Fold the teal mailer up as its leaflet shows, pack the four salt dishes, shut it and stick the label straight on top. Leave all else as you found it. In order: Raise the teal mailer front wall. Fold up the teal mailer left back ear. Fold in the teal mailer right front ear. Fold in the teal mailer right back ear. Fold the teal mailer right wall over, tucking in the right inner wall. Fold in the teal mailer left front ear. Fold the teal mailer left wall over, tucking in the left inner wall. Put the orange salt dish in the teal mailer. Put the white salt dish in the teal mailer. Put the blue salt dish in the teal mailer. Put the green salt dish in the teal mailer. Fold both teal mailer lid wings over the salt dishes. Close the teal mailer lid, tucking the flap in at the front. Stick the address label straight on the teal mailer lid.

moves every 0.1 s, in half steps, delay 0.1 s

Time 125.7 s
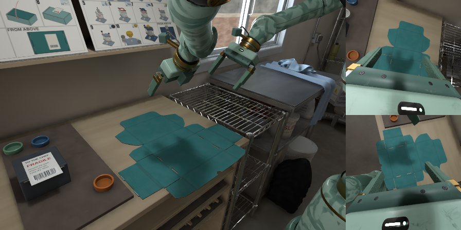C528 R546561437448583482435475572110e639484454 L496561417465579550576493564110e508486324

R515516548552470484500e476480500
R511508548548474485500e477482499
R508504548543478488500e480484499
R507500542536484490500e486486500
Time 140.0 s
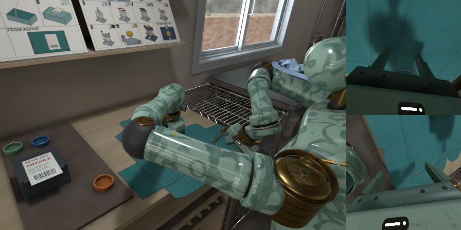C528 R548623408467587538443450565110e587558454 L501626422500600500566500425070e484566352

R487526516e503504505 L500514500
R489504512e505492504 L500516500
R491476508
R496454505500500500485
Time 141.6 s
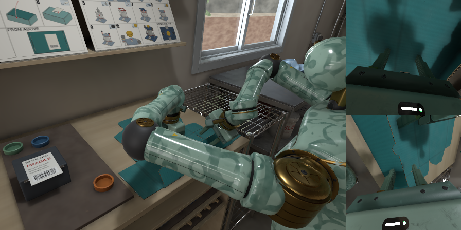C528 R534615425462582542446443562045e594551459 L501627423500600500566500425069e484566352

R492518510
R494518509
R494516509
hold
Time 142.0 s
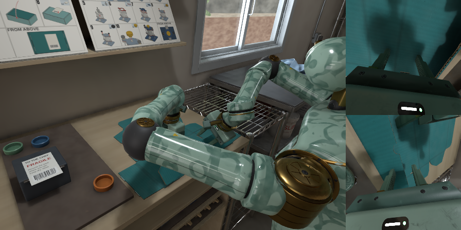C528 R533616426462582542446443562044e594551459 L501627423500600500566500425069e484567352

hold
hold
hold
R510496490485500486500
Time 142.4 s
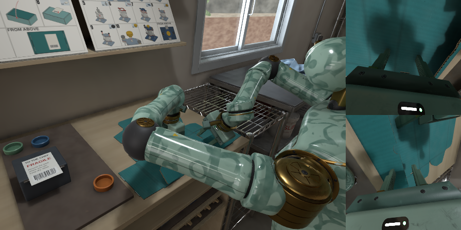C528 R533616426462582542446443562044e594552459 L501627423500600500566500425069e484567352

R525482476471500471500
R529484468465500466500
R530496465461500464492e503532515
R533514463458500463500
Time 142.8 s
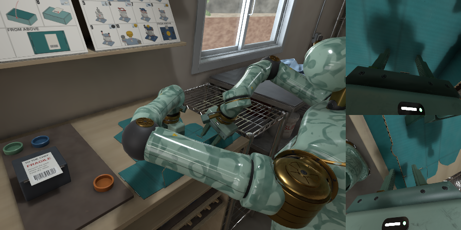C528 R538613420481596522437471572044e596555462 L501627423500600500566500425069e484566352

R533526463462500465460
R522520475476500480463
R507518493
R505518494
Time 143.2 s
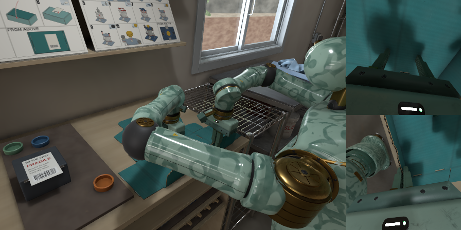C528 R543615415498600501434498575003e596560464 L501627423500600500566500425069e484566352

R505518494497502495500
hold
hold
R504514495 L488476496500496500500
R505510497495500493500 L473440492501490497497
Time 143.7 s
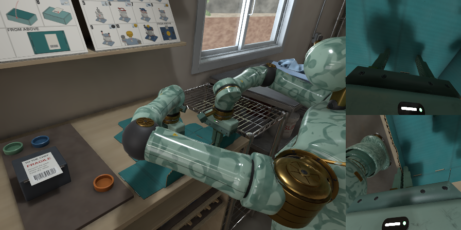C528 R543615415498600502434498575003e595560464 L501626422500600499566499425070e484565352

R505506497494500495500 L459428487501472484497
R503500498 L453446481500452471495
R500496500498500497500 L452470479498440462500
R499492503 L454486478499438460497
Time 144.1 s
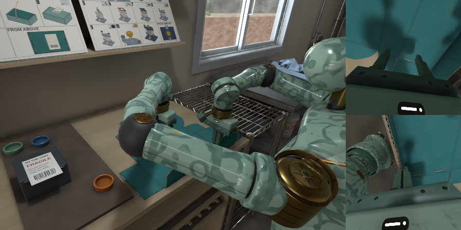C528 R543615414501600498433502575002e596561464 L491613419515599501583488446063e483561345

R499490503499500498500 L455492480499436460500
R499490503499500498500 L455494480499436460496
R499490503499500498500 L456494482500436461500
R498490501499500498500 L454494483500436461497e489536466
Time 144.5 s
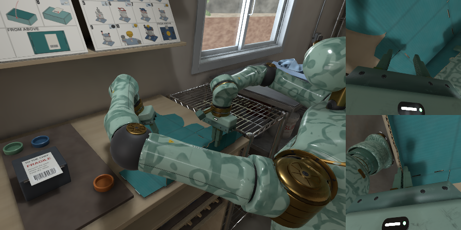C528 R543613415502600497433503574002e596559464 L481612415542590515591459491056e481565337

R500490500499498498500 L453492484499438460500e492552467
R501490502499498498500 L451494485499438460497e495556467
R499490503 L448492484499436460500e497554463
R499486503498500497500 L451494485500440464500e500550464
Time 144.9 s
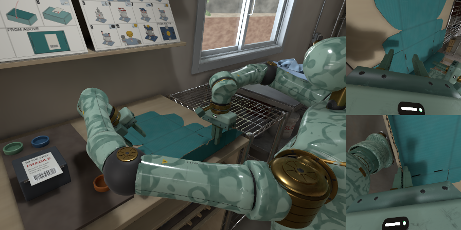C528 R543611416503600496433505574002e596558464 L470610412555574538568434532050e479576329

R496466505493500493500 L473514492500464478500e503544479
R492442510490500490500 L496534501e504538495
R489434512489500488500 L505540504e504534502
R490438510488500489500 L507538507500500500500
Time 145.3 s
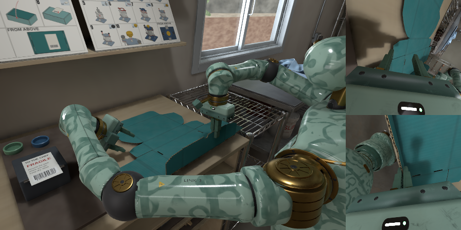C528 R541601418509599490433513573002e596552461 L465614411555567550549426545050e480585327

R495462503 L526520524
R501488502499500498500 L543498538500500500485
L530474530
L507460514501500502486
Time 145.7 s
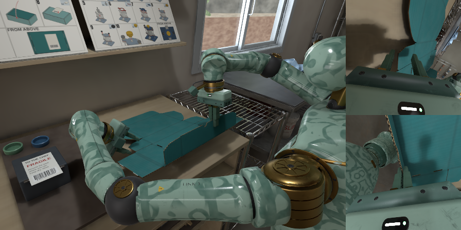C528 R540594419514598486434520572002e596549460 L471617416555567550549426546036e480586329

L500456507
L501460504
L501474504
L501490502502500499478
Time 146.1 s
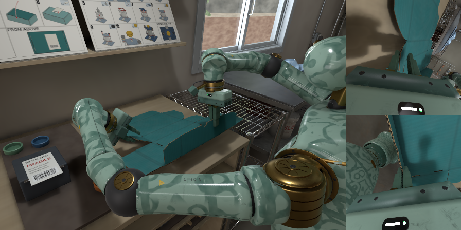C528 R540595419512598486433519572002e596550460 L470608418554567550549426546022e480582331

hold
L501500497500502500500
hold
hold
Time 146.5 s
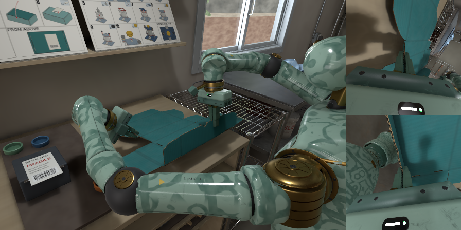C528 R540595418512598486434519573002e596550460 L470608419554567551548426546003e480583330

R502500499501498497500
hold
R503498501
hold
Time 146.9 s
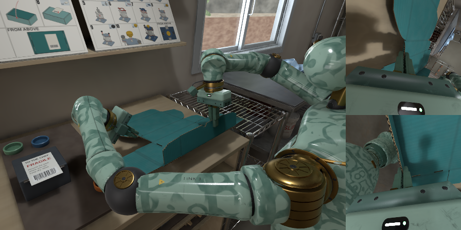C528 R540595418513598485434519573002e596550460 L470608419554567551548425546003e480583330

R504502502 L503500501499504506500
R510518510504498502500 L511504517489504522500
R516536523509498506500 L519508535477504540500
R520544530510498508500 L526510545472502548500
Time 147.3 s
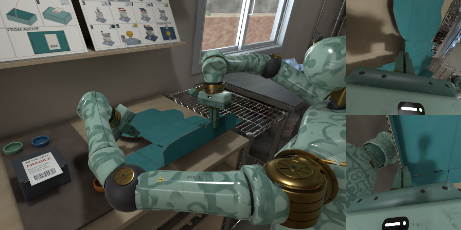C528 R541599421510599489434515573002e598552463 L473609423543579545558438553002e480580334

R520546530509498506500 L526512545472500548500
R516542528509498506500 L523512540474498547500
R515540526509498506500 L521514539476498543500
R516536523508498504500 L520514537479496541500
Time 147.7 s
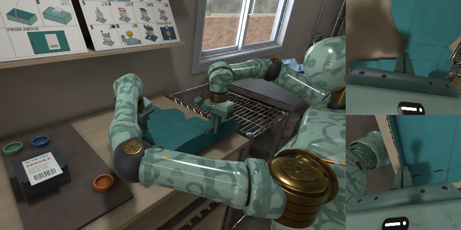C528 R544609427503600496433506574002e603556468 L478612432512596527573473563002e482573347

R515534521505498504500 L518514534480496538500
R511526517504498502500 L514510527484496530500
R509520513503500501500 L509512520490496524500
R506516508502500499500 L503512512496498515500
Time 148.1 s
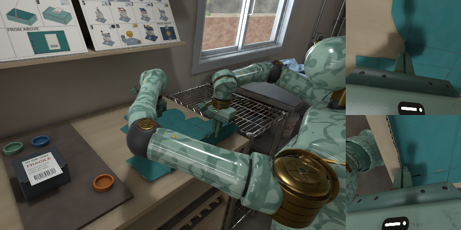C528 R546615431500600499432500573002e606559471 L482614438489598514574498568002e487568358

R502512503
hold
hold
L515500483504500502504
L532490466506500505500
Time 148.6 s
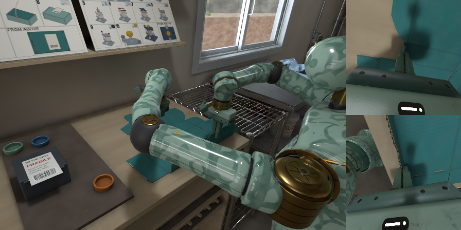C528 R546615431500600499432500573002e606559472 L482614438486598514573501568002e486568357

L546490454507502503500
L552496452503504498504
L553512454501504497500
L551528458501504497500
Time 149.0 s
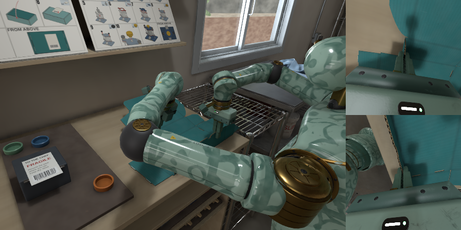C528 R547615431501600498431502572002e606559472 L490611429479596520572501569003e483565347

L545540462501504497500
L536550468498504494500
L527550479499504496500
L518546488
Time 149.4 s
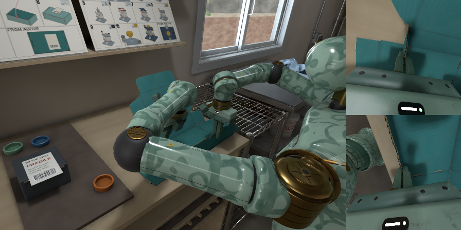C528 R547615431501600499431502572002e606560472 L497616421476594524573501569003e481568342

L508532494
L503522501497502495500
hold
hold
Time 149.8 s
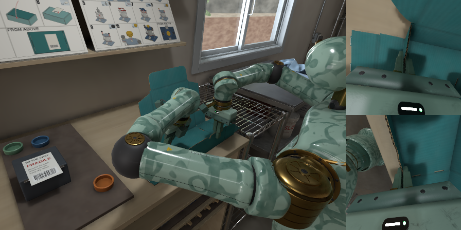C528 R547615431501600499431501573002e606560472 L499619420477594525573500568003e481569341

hold
L502516499497502495490
L502516499499502498500
L503522498507500507500
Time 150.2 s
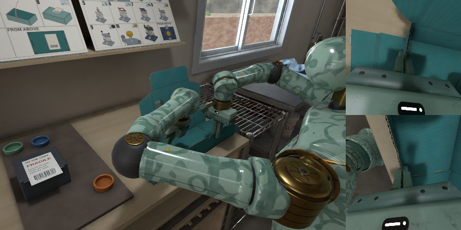C528 R547615431501600499431501573002e606560472 L499619420477594525574500568002e481569341

L503528498517500518500
L502532496522502521500
L502530496521502520500
L502528499510500510500
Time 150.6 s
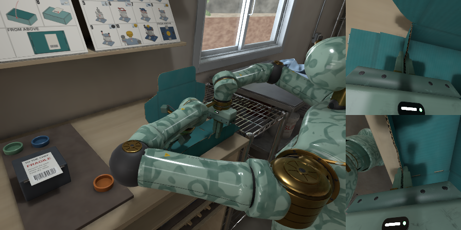C528 R547615431501600499432501573002e606559472 L499622420462584540574500568002e480575337

R498510504501502502533 L502524499
Re499512503 L500524500
R498510504
hold
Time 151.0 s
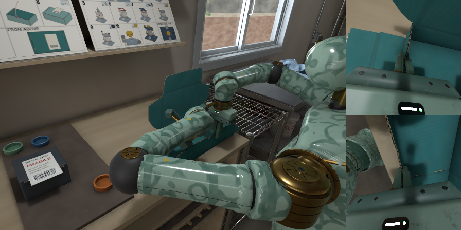C528 R547615431500600500432500573002e606560472 L500623420459580544573501568002e480575337

hold
hold
hold
hold
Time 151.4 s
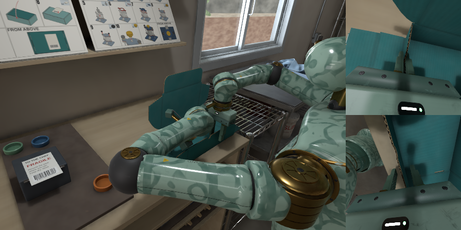C528 R547616432500600500432500574035e606561472 L500623420459580544573501568002e480575337

R506502505498500501508
R545506530490498510500
R584512556479496522504
R599512570465496534500
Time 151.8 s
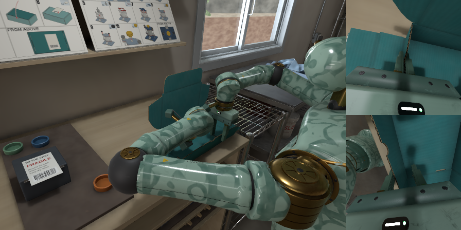C528 R554617436494600494431500573047e622566480 L500623420459580544574501568002e480575337

R585510571461498539496
R536510570474500525500
R480510562
R447510550
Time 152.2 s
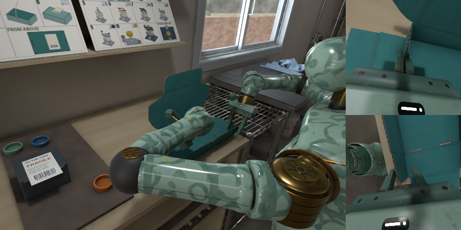C528 R567619451472592474431500572043e649576485 L500623420459580543573501568002e480575337

R439508542
R433504519
R428504494
R430504461
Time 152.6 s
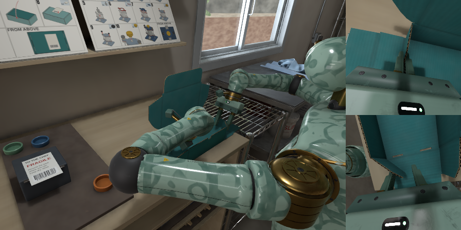C528 R553620457474593473430501572044e636576484 L500623420459580543573501568002e480575337

R442502450499500503500
R486494515492500510500
R533488594484502516500
R551488635477506520500
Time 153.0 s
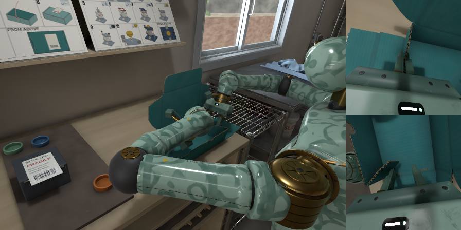C528 R547620457470590470430501572043e637578484 L500623420459580543573501568002e480575337

R541492639473508521500
R504496606479502519500
R466500564491490518503
R446502506510470525500
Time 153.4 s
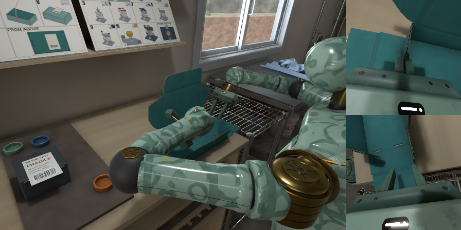C528 R552618482455578456431501573043e643582484 L500623420459580543573501568002e480575337

R450502462526454528511
R494502441532456519500
R538502435533464509522
R554502434531476496500
